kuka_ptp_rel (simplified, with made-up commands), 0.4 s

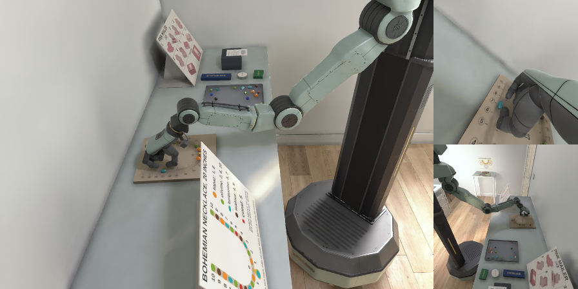R joints 29 41 68 -7 -72 10, 737 -375 31, 0 0 -100, 77 -64 0, 12, tips 22 34 129, 23 78 131, 8 53 87, -13 49 78. Torso joints 572. Base. Camera 1071 451 859, -44 -62 -65, -77 63 -8

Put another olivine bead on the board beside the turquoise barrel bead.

PTP_REL {A1 3.71, A2 -5.57, A3 14.67, A4 -0.97, A5 -9.30, A6 1.14}
GRIP(12.0)
SET_middle({middle_x 0.0, middle_y -0.5, middle_z 1.4})
SET_ring({ring_x 0.1, ring_y -0.5, ring_z 1.2})
